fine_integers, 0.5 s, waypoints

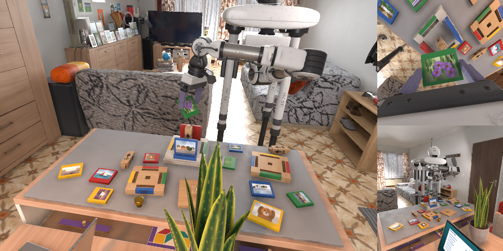R 543 -307 232, -1 -18 -98, 88 -47 7, 91. Base. Camera 1383 -184 568, -88 -13 -46, -16 99 3
54284,-30676,23241,25734,15270,-1503,9063,0,0,0

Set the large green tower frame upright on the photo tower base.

55916,-22947,17970,19846,17728,-5706,8089,4,-26,-1
